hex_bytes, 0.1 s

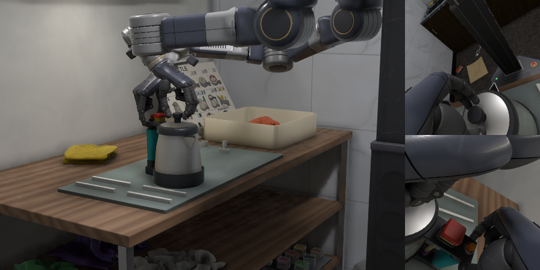R -148 290 1669, 0 100 1, -76 1 -65, 20, tips 15 23 124, 16 71 126, 6 45 63, -10 43 56, -22 41 51. L -69 256 1574, 1 100 1, -96 0 28, 33, tips 15 -23 124, 24 -71 126, 7 -71 126, -10 -41 62, -22 -40 56. Base. Camera 456, 0 20 98, 100 1 0

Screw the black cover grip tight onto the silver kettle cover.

7FD7FC801800800800F318008008008008008008008008008008008008008008008008008007F6802593A68800800800800800800800800800800800800800800800800800800
